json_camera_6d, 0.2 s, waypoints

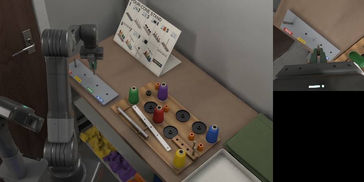R -216 -122 1856, -1 65 76, 100 6 -3, 8. Base. Camera 1469, 1 -65 -76
{"arm": {"position": [-0.216, -0.122, 1.856], "rotation": [0.069, -0.758, 0.649, 0.998, 0.061, -0.034], "gripper": 0.008}, "base": [0.000, 0.000, 0.000]}

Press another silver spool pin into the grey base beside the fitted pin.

{"arm": {"position": [-0.255, -0.141, 1.888], "rotation": [-0.027, -0.759, 0.650, 1.000, -0.012, 0.028], "gripper": 0.000}, "base": [0.000, 0.000, 0.000]}
